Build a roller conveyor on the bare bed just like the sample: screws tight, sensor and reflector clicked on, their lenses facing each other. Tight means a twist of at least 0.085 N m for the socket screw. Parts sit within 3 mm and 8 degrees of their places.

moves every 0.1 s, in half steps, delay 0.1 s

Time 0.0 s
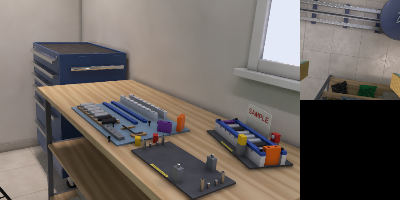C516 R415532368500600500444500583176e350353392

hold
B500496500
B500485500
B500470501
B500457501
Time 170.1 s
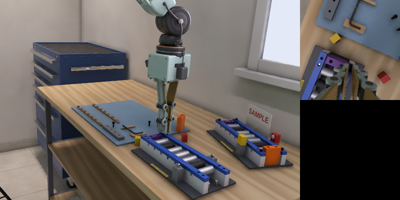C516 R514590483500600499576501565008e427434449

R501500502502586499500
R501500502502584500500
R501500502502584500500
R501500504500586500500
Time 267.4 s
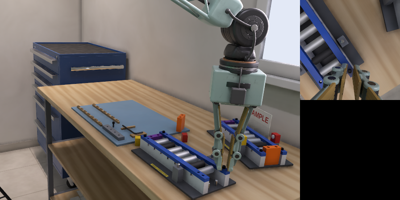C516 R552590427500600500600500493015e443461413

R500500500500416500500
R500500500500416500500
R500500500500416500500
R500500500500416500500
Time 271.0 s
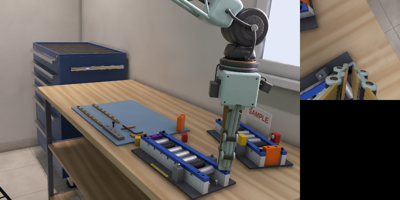C516 R552590427500600500481500402008e443461413

R500500500500582500500
R500500500500582500500
R500500500500582500500
R502500500500584500500
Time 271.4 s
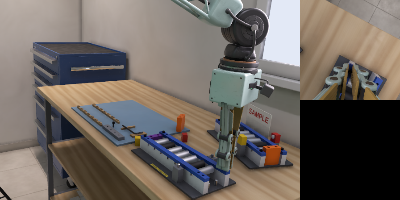C516 R552590427500600500428500430008e443461413

R502500500500584500500
R501500502500582498500
R501500502500582498500
R501500502500582500500
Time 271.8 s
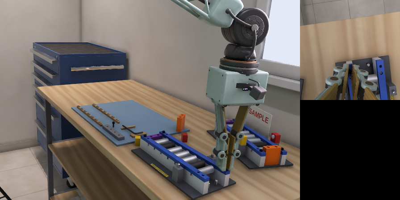C516 R552590427501600500401500485008e443460413

R501500502502584500500
R501500502500584498500
R502500500500582498500
R503500503500582500500
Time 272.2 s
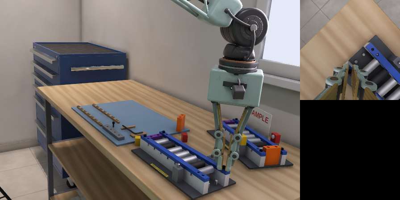C516 R551590427500600499411501545008e443460413

R503500503502584500500
R503502503500584498500
R504502501500582498500
R504502501500582498500
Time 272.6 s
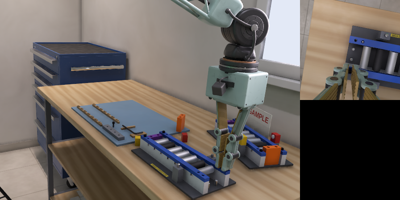C516 R551590427500600499453500588008e443461413

R504502501500582498500
R504502501500584500500
R504502501500584500500
R504502501500582498500
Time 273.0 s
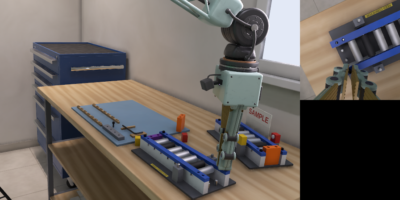C516 R551590427499600499513501599008e444462413

R504502501501582496500
R504502499500584498500
R504502499500584500500
R504502499500582500500
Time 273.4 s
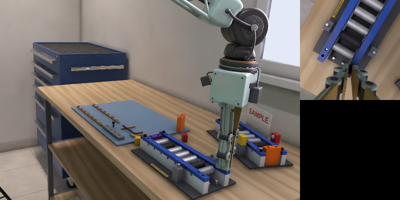C516 R551590427499600500562501578008e443461413

R502502499500582498500
R502502499500582498500
R502502499500584498500
R502502499498584500500
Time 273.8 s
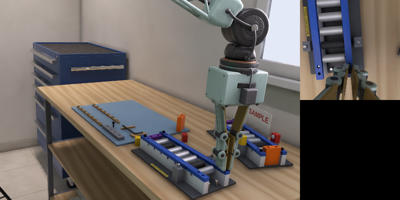C516 R552590427500600500598500521008e443461413

R502502499498582500500
R502502499500582500500
R502502499500584498500
R502502499500584498500
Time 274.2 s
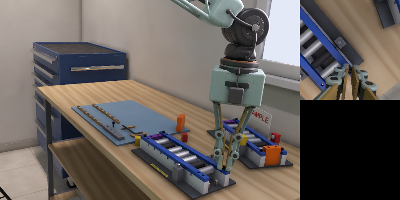C516 R552590427500600500592500460008e443461413

R500502498500582500500
R500502498500582500500
R500502498500582500500
R500502500498572500500
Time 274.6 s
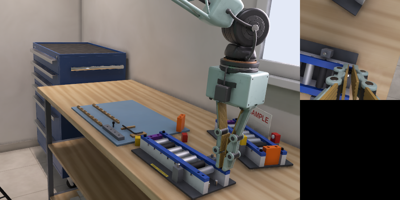C516 R552590427500600500552500415008e443461413

R500502500500546500500
R500502500500522500510
R500502498500508500507
hold
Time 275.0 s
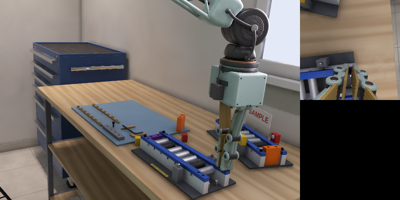C516 R552590427500600500531500405014e443461413

hold
hold
hold
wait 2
R500500502500466500500
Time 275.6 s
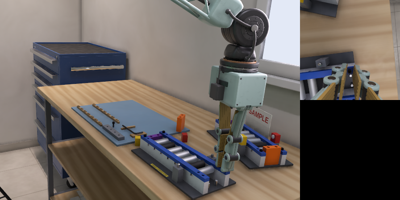C516 R552590427500600500532500405015e443461413

R500500502500432500500
R500500500500416500500
R500500498500416500500
R500500500500416500500
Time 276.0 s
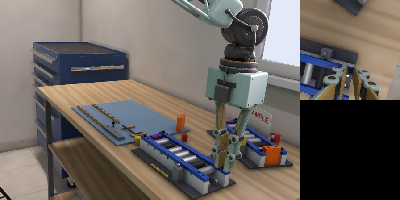C516 R552590427500600500577500436015e443461413

R500500500500416500500
R500500500500416500500
R500500500500418500500
R500500500500418500500
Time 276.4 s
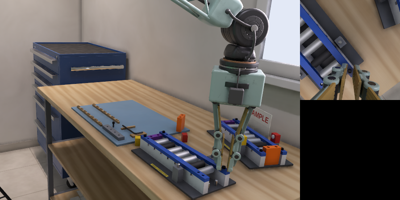C516 R552590427500600500600500492015e443461413

R502500500500416500500
R500500500500416500500
R500500500500418500500
R500500500500418500500
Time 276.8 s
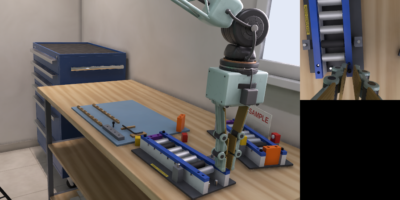C516 R552590427500600500589500545015e443461413

R500500500500416500500
R500500500500416500500
R500500500500418500500
R500502500500418500500
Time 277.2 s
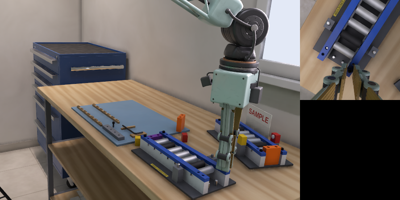C516 R552590427500600500547500588015e443461413

R500500500500416500500
R500500500500416500500
R500500500500418500500
R500500500500418500500
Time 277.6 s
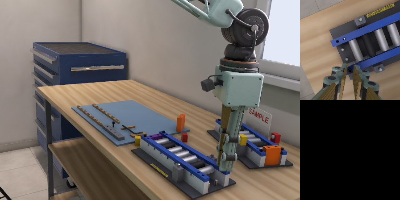C516 R552590427500600500487500599015e443461413

R500500500500432500485
R500500500500464500500
hold
hold
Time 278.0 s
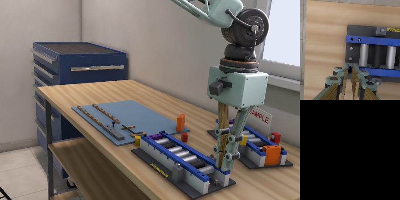C516 R552590427500600500450500587008e443461413

R500500500500516500500
R500500500500548500500
R500500500500572500500
R500500500500582500500
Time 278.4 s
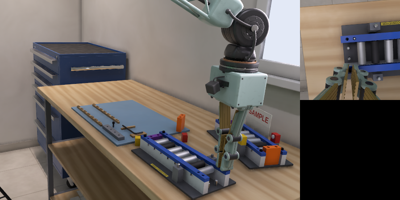C516 R552590427500600500478500598008e443461413

R500500500500582500500
R500500500500582500500
R500500500500580500500
R500500500500580500500
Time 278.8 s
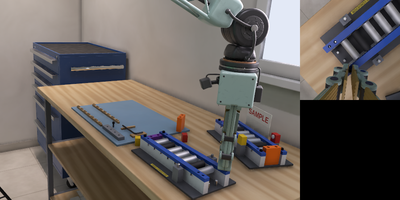C516 R552590427500600500538500593008e443461413

R500500500500582500500
R502500500500582500500
R502500500500582500500
R502500500500582500500
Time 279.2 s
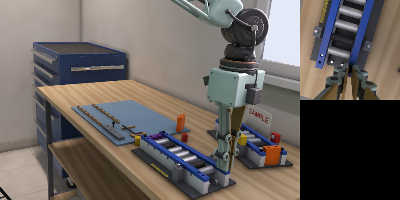C516 R552590427500600500584500554008e443461413

R501500502500580500500
R501500502500580498500
R501500502500582498500
R502500500500582498500
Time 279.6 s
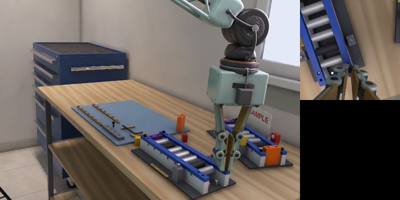C516 R552590427500600500600500497008e443461413

R502500500502582500500
R502500500500582500500
R501500502500582500500
R503500503500582500500
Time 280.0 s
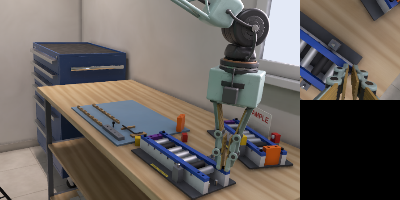C516 R551590427499600500585500447008e444461413

R502500500500582498500
R502500500500580498500
R502500500500560498500
R502502500500536500510
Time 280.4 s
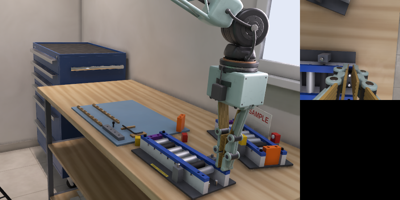C516 R552590427500600500539500408008e443461413

R502502500500516500506
R502502500500506500500
hold
R498500500
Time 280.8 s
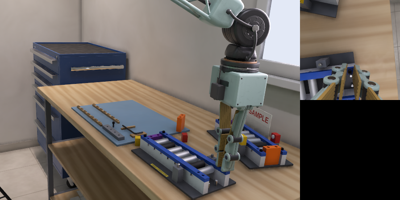C516 R552590427500600500531500405015e444462413

hold
hold
hold
R500480500
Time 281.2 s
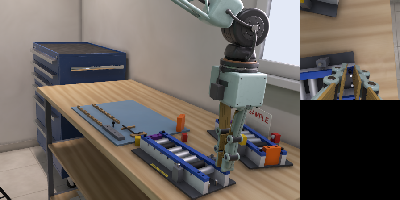C516 R552590427500600500532500405015e443461413

R497462503500496500500
R486456515500484500500
R472472530500468500507
R452486552500444500500
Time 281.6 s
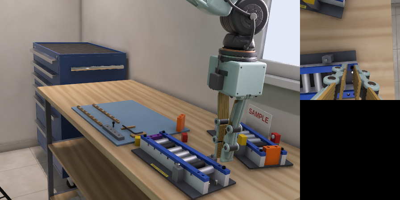C516 R549583430500600500543500410015e441451414

R433494570500424502500
R424500582498412501500
R421502586498408501500
R419498587500406502500
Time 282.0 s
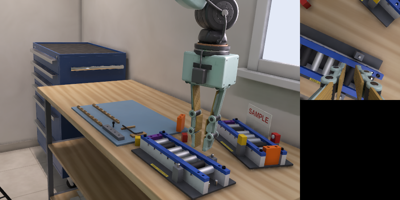C516 R536583444501600500582499443022e437440422

R419498587501406504500
R419502587499406504500
R419502587499406504500
R419502587501406504500
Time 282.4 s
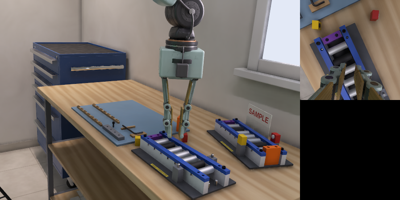C516 R519583462502600499600498510022e430427434

R421500586501406504500
R421502586501406504500
R419500587499406504500
R419502587500406502500
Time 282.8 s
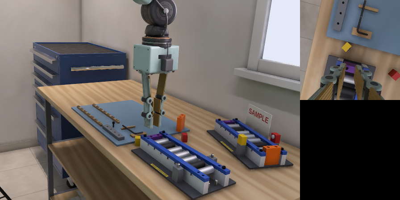C516 R502583480501600500570499571022e422419446

R419502587501408502500
R419502585501408504500
R421502586501406504500
R421502586499408504500
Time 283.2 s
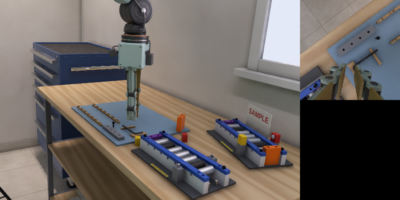C516 R485584499501600500508500600022e413414459

R424504582500412502500
R438518569501428502500
R453532550501446502500
R473536526501468502500
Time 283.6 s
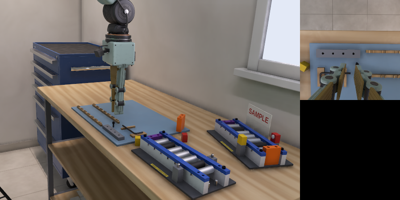C516 R469587516501600499448502585022e405413473

R489532512
R498518501503498503500
R500508500
hold
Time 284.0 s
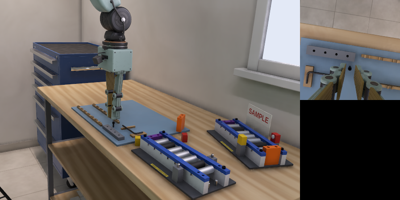C516 R468592517500600500443500582022e406416475

hold
R500514500
R500526500
R500530500
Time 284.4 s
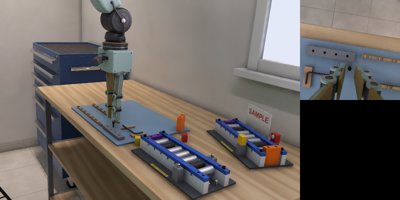C516 R468593517500600500443500582022e406417475

R502522500
R500512500
hold
hold
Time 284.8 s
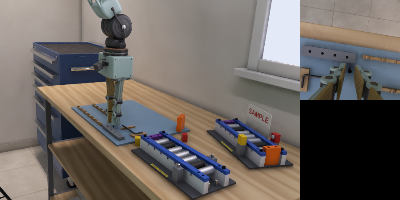C516 R468598517500600500443500582022e407421476

R500498500500500500478
hold
hold
hold
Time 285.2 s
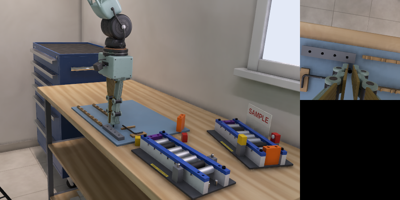C516 R468597517500600500443500582009e407421476

hold
hold
R500482500
R503460497500498500500
R510440486500490500500
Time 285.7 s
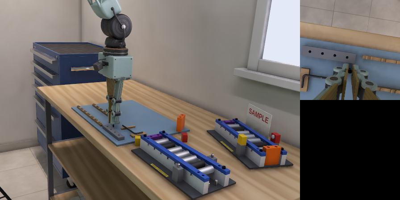C516 R468595517500600500443500582008e406418475

R520436470500480500500
R536452445500464502500
R554472423500448502500
R566492407500438502500
